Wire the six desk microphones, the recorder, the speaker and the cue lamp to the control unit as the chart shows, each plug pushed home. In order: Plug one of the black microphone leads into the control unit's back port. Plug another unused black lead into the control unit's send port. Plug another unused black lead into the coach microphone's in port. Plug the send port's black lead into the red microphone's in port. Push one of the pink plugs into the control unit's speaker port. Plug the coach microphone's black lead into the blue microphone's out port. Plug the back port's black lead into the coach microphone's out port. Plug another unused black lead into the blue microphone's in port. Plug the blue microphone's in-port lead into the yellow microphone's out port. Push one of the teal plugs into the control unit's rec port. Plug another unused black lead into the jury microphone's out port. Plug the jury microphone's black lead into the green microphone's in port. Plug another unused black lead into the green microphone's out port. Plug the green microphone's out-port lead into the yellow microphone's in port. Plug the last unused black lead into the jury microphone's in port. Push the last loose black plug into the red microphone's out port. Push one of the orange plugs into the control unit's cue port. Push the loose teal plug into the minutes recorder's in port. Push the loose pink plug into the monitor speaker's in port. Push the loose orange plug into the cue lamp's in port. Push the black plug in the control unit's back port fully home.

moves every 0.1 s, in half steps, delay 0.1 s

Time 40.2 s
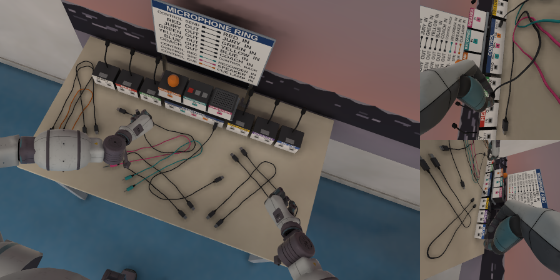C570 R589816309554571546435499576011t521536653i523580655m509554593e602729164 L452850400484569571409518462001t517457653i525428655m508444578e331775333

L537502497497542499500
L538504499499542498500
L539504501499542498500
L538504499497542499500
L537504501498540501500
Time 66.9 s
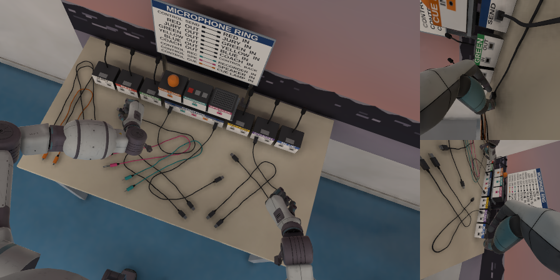C570 R589815309554571546435500576011t521536653i523581655m508554593e583784154 L431864412440569539462518409011t520464653i523419655m509446592e354775344

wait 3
Lt502501500
L498508501
L498514501
hold
L498510501
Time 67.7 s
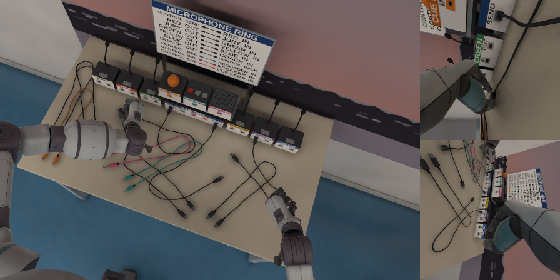C570 R589815309554571546436500576011t521536653i523581655m508554593e583784154 L432864412440569539462518409010t518463653i523419655m509446592e355776344

Lt506503501
Lt507503501
L496508501t505501501i500503500
Lt504497501i501507500
Lt504497501i501507500
Lt504496501i501507500
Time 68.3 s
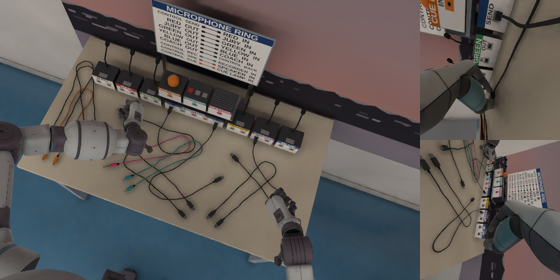C570 R589815309554571546435500576011t521536653i523581655m508554593e583784154 L432864412439569539462518409005t517461653i524425655m509446592e355776344

L495506504502500499500t505495500i501507499
Lt504499500i500503499
L497506503t505492498i501508497m500500499
Lt505486496i502514495m500501496
Lt506481494i503518493
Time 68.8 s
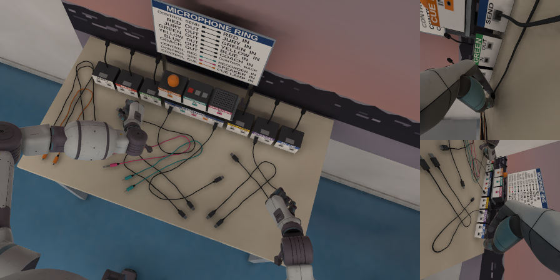C570 R589815309554571546435500576011t521536653i523581655m508554593e583784154 L431865412439569539462518409001t517459653i524429655m509446591e355776344

Li503517494m500500496
Li503517494m500500496
Lm500500496
Lm500500496
hold
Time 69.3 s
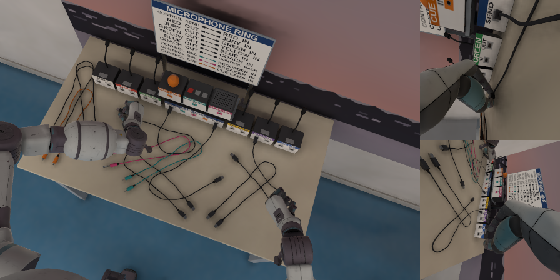C570 R589815309554571546435500576011t521536653i523581655m508554593e583784154 L431865412439569539462518409000t517458652i524429655m509446584e355776344

L499498503m500500496
L499490503500504500500
L499478503500508500500
L496470501500514500500t505488497i502512496m500499498
L494476502500524500500t505493499i501508498
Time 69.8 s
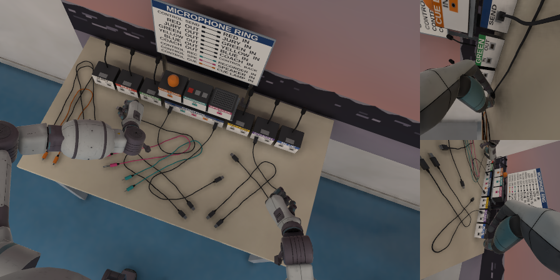C570 R589815309554571546435500576011t521536653i523581655m508554593e583784154 L431861413442569543457518412001t518458653i525429655m509446580e351773344

L491488505500530500500t504491498i501509497m500498498e450468493
L489496506500536500500t503489497i501511496m500499499e448466491
L490498508499540498500t503487496i502513496
L488502507497540499500t502485496i502514496
L488498509500540500500t503483495i503516495
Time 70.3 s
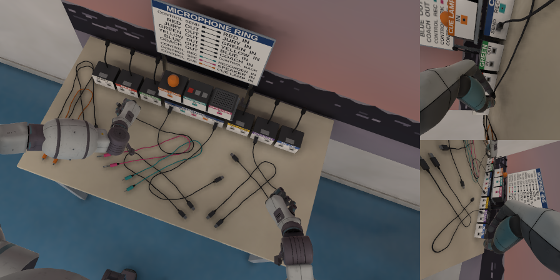C570 R589815309554571546435500576011t521536653i523581655m508554593e583784154 L430859415458569559432518429002t519459653i524429655m509444578e338766341

L489498510500542500500t503482494i503518493
L489500510497542499500
L487500511497542499500e453470481
L487500511499542498500t504482495i502517494e457474482
L488500513499540498500
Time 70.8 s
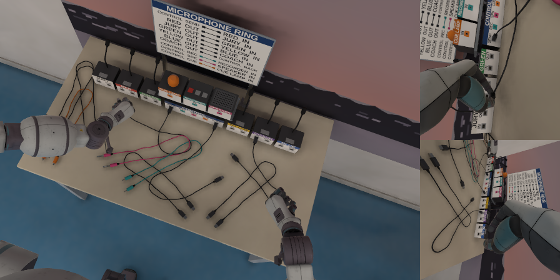C570 R589815309554571546435500576011t521536653i523581655m508554593e583784154 L428858418481569570411518458002t518459653i525429655m509444578e326759336

L487500511497540499500
L487500511500542500500
L487500511500540500500
L489502510497534499500
L491500510497528499500e480526475
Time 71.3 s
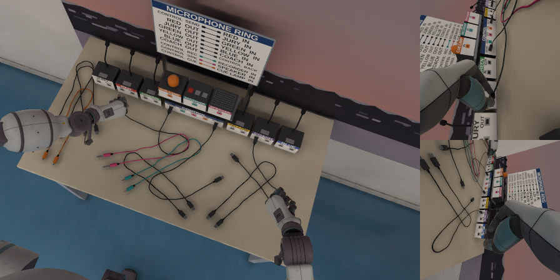C570 R589815309554571546435500576011t521536653i523581655m508554593e583784154 L426858421505569572402518490002t518458653i524429655m509444578e318759330

L494500507499526498500e482542468
L494500507500524500500
L490502508499520503500e487576454
L489504506498518501500e494570460
L494500507499518498500
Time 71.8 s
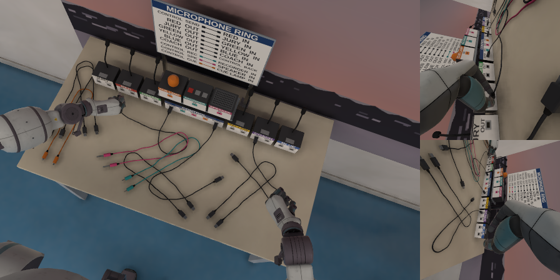C570 R589815309554571546435500576011t521536653i523581655m508554593e583784154 L425858423519570569402518509002t518458653i524429655m509444578e314773321

L495500508500520500500
L493498511500526500500
L491498512500530500500
L495502508499524498500
L496500508500514500500
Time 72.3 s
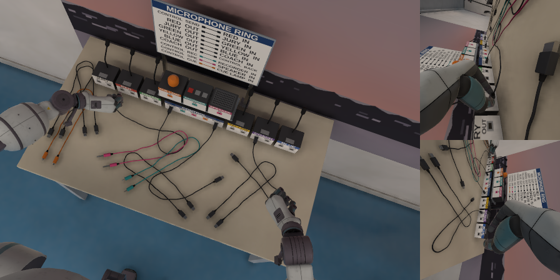C570 R589815309554571546435500576011t521536653i523581655m508554593e583784154 L424857425534570563407518531002t518458653i524429655m509444578e318783318

L501500502500506500500t503484495i503516494
Lt503489497i502511496
Lt502492498i501508497
hold
L499500503
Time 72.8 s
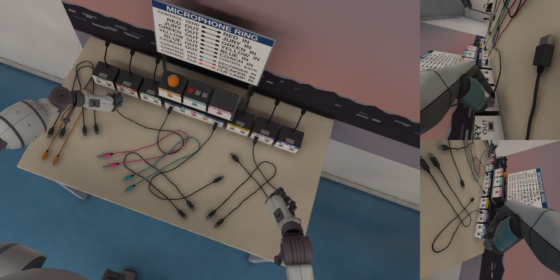C570 R589815309554571546435500576011t521536653i523581655m508554593e583784154 L424857425536570562408518533002t518459653i524428655m509444578e318783319

Lt502492498
hold
hold
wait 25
Lt501492498
hold
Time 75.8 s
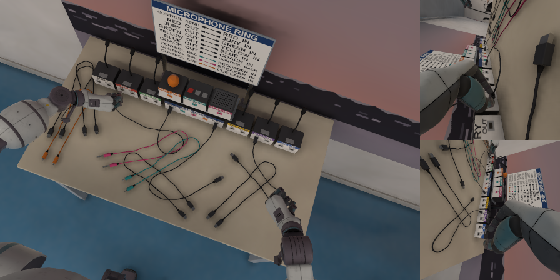C570 R589815309554571546435500576011t521536653i523581655m508554593e583784154 L424857425536570562407518533002t518459653i524428655m509444578e319783319

hold
hold
hold
hold
L504500500502496499500
L508502504503492501500
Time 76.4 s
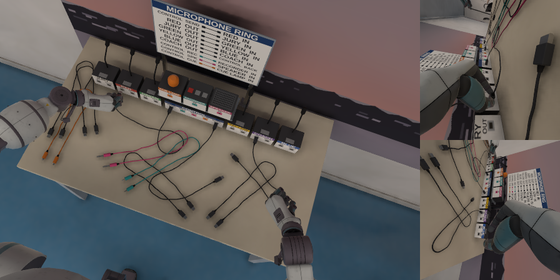C570 R589815309554571546435500576011t521536653i523581655m508554593e583784154 L424857425536569563407518532002t517459653i524428655m509444578e318783319

L510502509503492501500
L508498516
L508500516500498500500
L506500515
Lt501491497i502509497
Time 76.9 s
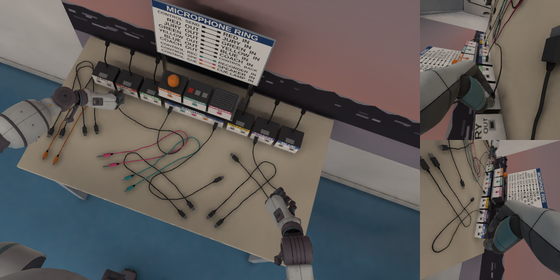C570 R589815309554571546435500576011t521536653i523581655m508554593e583784154 L426857428533569565406518529002t518459653i524428655m509444578e320784320

Lt501489497i502511497
L503502503t501487496i502513496
Lt501485496i502514495
Lt502480494i503519493m500500501
L503500508t504470489i505528487
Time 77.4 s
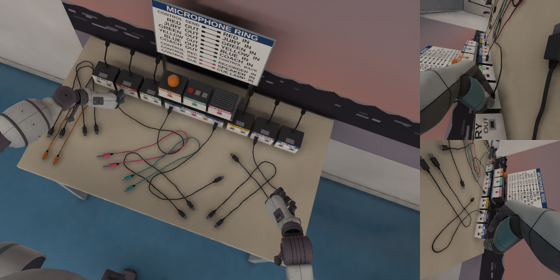C570 R589815309554571546435500576011t521536653i523581655m508554593e583784154 L426857429532569565406517529002t517459653i525429655m509444578e321784320

L506502511t504467487i505531485
L507502514t505467487i506532485
L509502518
L509502520
L508502523
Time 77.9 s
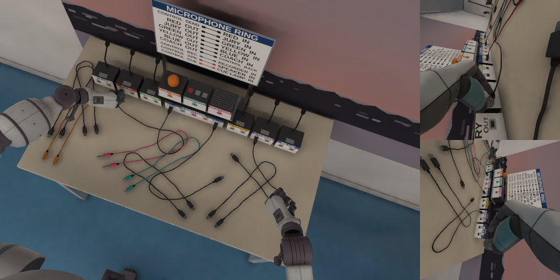C570 R589815309554571546435500576011t521536653i523581655m508554593e583784154 L426857430533569565406518529001t517458653i524430654m509444579e322784321

Lt508467487m500500499
L506502515
hold
hold
L503502509
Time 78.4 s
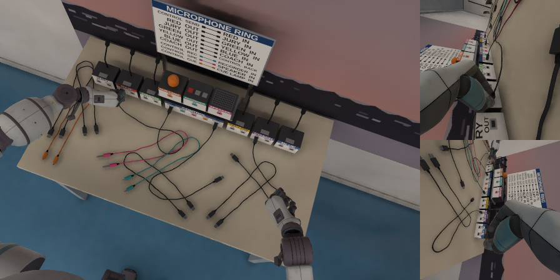C570 R589814309554571546435500576011t521536653i523581655m508554593e583784154 L427857430532569564406517529001t518458653i524430655m509444578e323784322

L500502506
hold
L503500509
L505502513
L506502517
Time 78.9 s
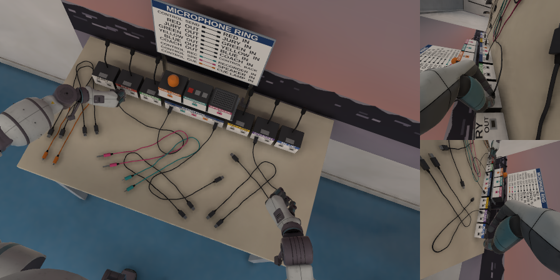C570 R589815309554571546435500576011t521536653i523581655m508554593e583784154 L427857430532569565406517529001t518458653i524430655m509444578e322784322

hold
hold
hold
L503502509t506471490i505528488
L501502504t506474491i505525490
L499502498t506477492i504523491
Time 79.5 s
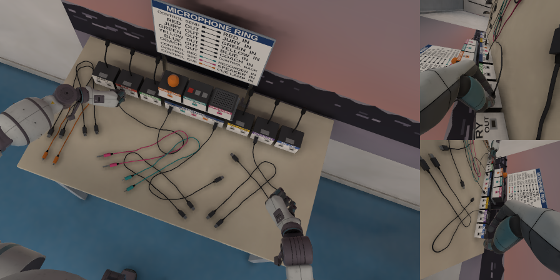C570 R589815309554571546435500576011t521536653i523581655m508554593e583784154 L427857430532569565406517529001t518459653i524430655m509444578e322784322

L498502494t505478493i504521492
L498502494t505479494i503520492
Lt505480494
Lt506481494i503519493
hold
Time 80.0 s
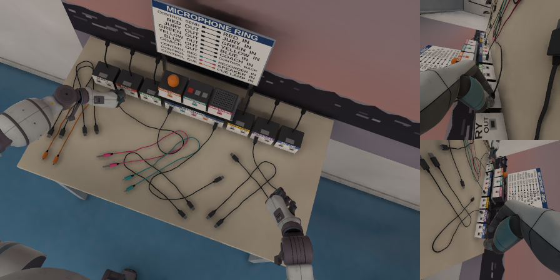C570 R589815309554571546436500576011t521536653i523581655m508554593e583784154 L427857430532569565406517529002t517458653i524429655m509444578e322784321

L500500500i503518493
hold
hold
hold
L500500500
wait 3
Lt506483495
L499500498t503492498i501509497
L499500496t499500500i500499500
Lt500501500
hold
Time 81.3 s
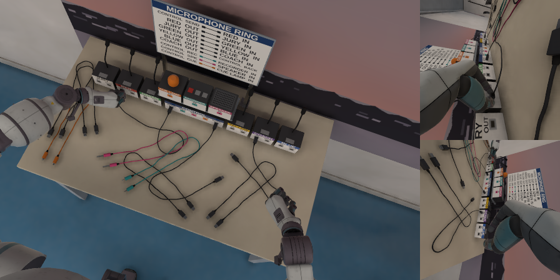C570 R589815309554571546435500576011t521536653i523581655m508554593e583784154 L426858430532569565406517529004t516460653i524427655m509444578e322784321

Lt501501500i500500499
Lt501501500i500499500
Lt501505500i499494500m500500502
Lt503506500i499492500m500501506
Lt503503500i499494500m500501505
Lt503500500i500498500m500501508
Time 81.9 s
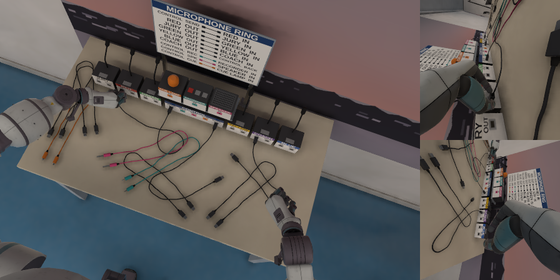C570 R589815309554571546435500576011t521536653i523581655m508554593e583784154 L426857429533569565406517529013t519466653i523420655m509445582e321784321

L500498500m500499505
L500496500t501499500m500499505
L499490496m500500503
L498482490m500500503
L494472479500498500500
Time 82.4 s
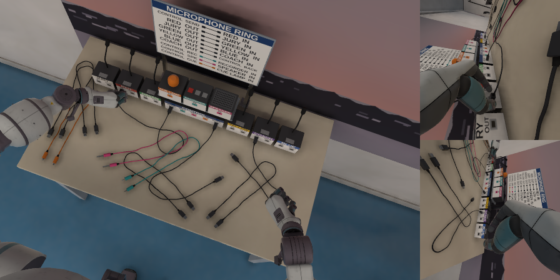C570 R589815309554571546435500576011t521536653i523581655m508554593e583784154 L426856429532569565406517529012t521465653i523419655m509445590e320782321

L490466467500494500500m500500502
L489470459502486499500
L494480455503478501500
L499492462503476501500
L501492478502484499500
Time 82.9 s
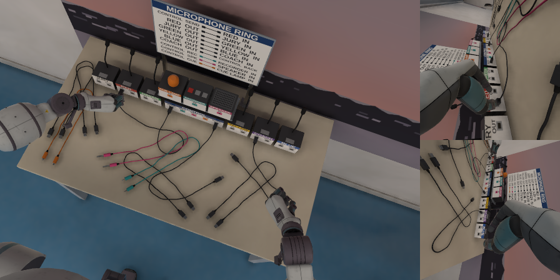C570 R589815309554571546435500576011t521536653i523581655m508554593e583784154 L424850420524568569403516517012t521465653i523419655m509445592e310769319

L501500487500490500500
L507500489500492500500
L507496489502492499500
L498500490500492500500e510444528
L497500491500492500500e509450524
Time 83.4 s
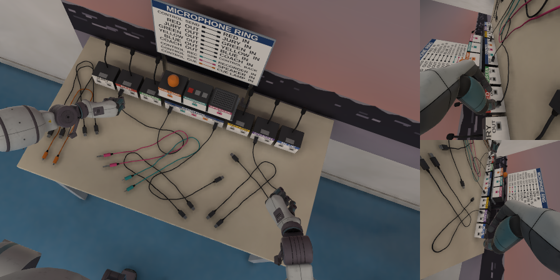C570 R589815309554571546436500576011t521536653i523581655m508554593e583784154 L425849416517567572402517507012t521465653i523419655m509445592e311755326

L497496492500492500500
L498502488500488500500
L501498480503480501500
L503498469503470501500
L503498463501462504500
